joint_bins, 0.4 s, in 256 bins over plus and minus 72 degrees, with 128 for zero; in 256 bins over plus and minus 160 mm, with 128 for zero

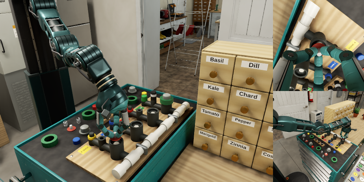R joints 7 62 40 17 -66 153, 724 -44 95, 0 0 -100, -95 -31 0, 6, tips 0 -11 152, 11 6 152, -9 5 152. Torso joints 774. Base. Camera 1226 -330 504, -73 54 -42, 61 79 -4

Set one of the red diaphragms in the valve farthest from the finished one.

127 134 112 127 135 126 0 128 128 128 128 128 128 128 128 128 128 128 128 128
